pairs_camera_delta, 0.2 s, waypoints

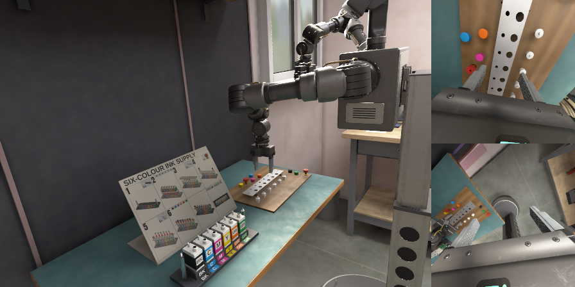R 496 -308 1488, 10 95 29, 89 -22 41, 110. L 234 124 1318, 10 96 28, 77 10 -63, 71. Base. Camera 606, -10 -95 -28

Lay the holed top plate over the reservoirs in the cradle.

R: position x=+0 y=+0 z=-1 | L: position x=+4 y=+23 z=+13 rotation rx=+0.4 ry=-0.1 rz=+0.2 | base forward=+0 left=+0 turn_left=+0.0
